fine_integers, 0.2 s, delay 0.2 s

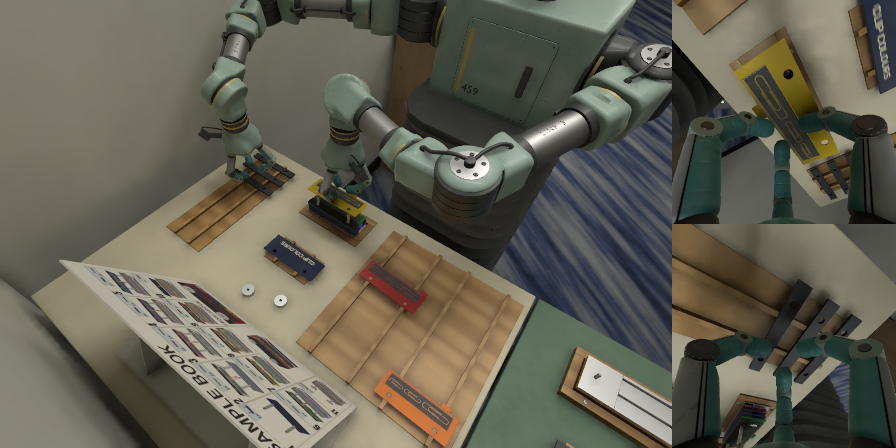R 407 -426 43, -11 0 -99, -99 -4 11, 30, tips 0 -23 133, 20 11 133, -20 11 132. L 343 -186 78, 6 1 -100, 100 4 7, 26, tips 0 25 133, 15 -11 132, -15 -11 132. Base. Camera 820 204 708, -49 -41 -77, -65 76 1
40703,-42568,4306,22084,-21198,-1243,3011,0,-2337,13293,1992,1120,13279,-1987,1147,13242,34258,-18643,7773,21424,22383,769,2603,0,2528,13250,1534,-1112,13156,-1515,-1118,13186,0,0,0

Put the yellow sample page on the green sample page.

40837,-42593,3639,22082,-21213,-1228,3014,0,-2350,13308,2013,1124,13292,-2019,1144,13322,34174,-18735,7698,21540,22513,437,1113,0,2041,13026,1386,-779,12983,-1296,-732,12979,-1,-6,0
